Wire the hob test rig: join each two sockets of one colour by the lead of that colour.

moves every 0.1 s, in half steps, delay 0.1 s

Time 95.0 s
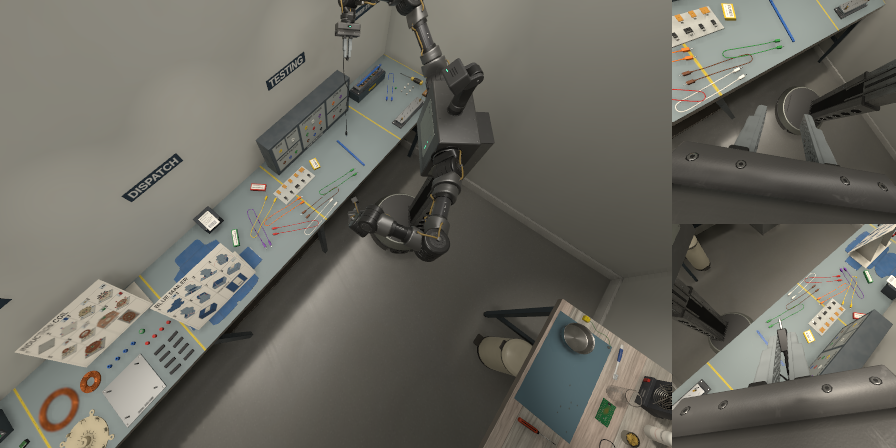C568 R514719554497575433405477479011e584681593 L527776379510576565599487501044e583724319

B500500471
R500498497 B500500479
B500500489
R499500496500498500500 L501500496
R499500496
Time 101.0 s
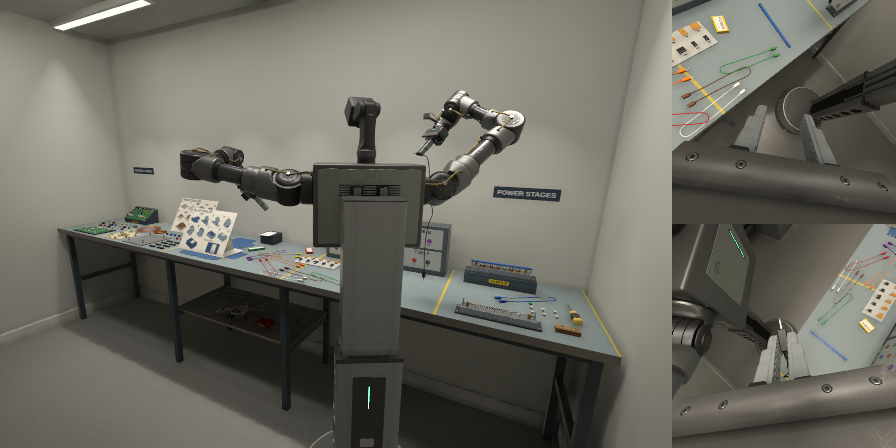C512 R588499603437574477468501595011e659474564 L420564612566575499514487402044e368512548

hold
hold
B500500502
B500500508
B500500517
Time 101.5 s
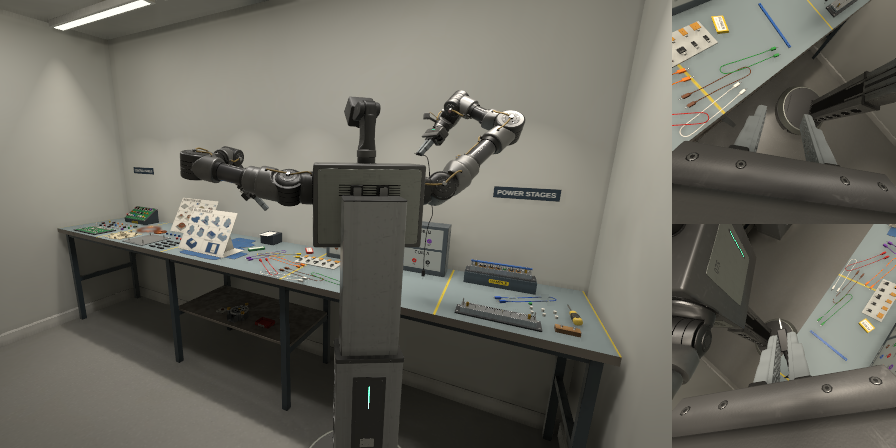C512 R588499604437574477468502595011e659474564 L420564612566575499514487402044e368512548

B500500527
L496500498 B500500536
B500500545
L496500498 B500500553
R497498499 B500500559
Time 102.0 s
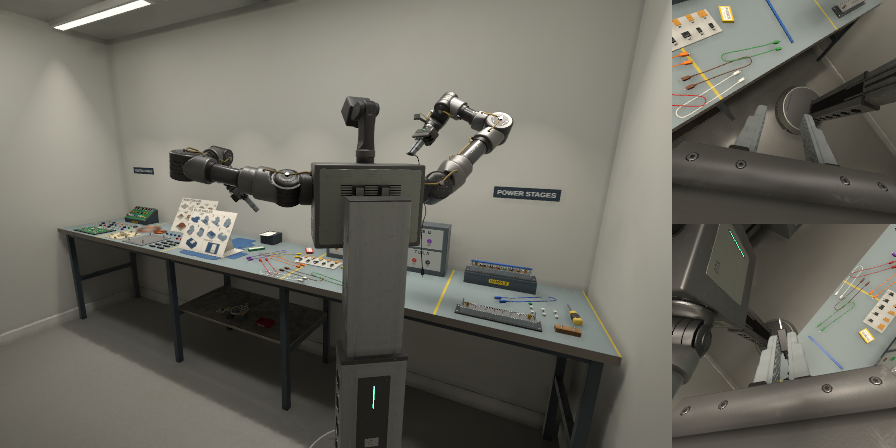C512 R578499610440574471458502591011e653474578 L410564600565576506524487404044e365512531

L499500498 B500500566
B500500572
R497500499 B500500577
L499500498 B500500581
B500500582
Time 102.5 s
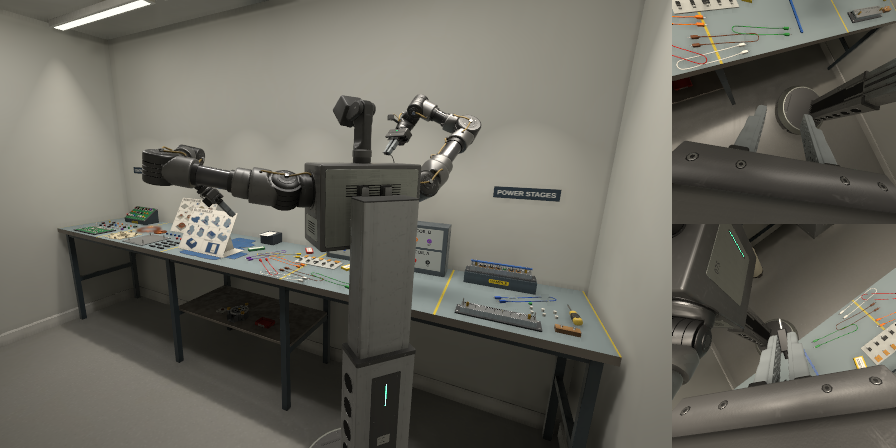C512 R551499620449574457437502578011e632474607 L391564569562575522547487413044e365512491

B500500583
B500500585
B500500585
B500500584
B500500579
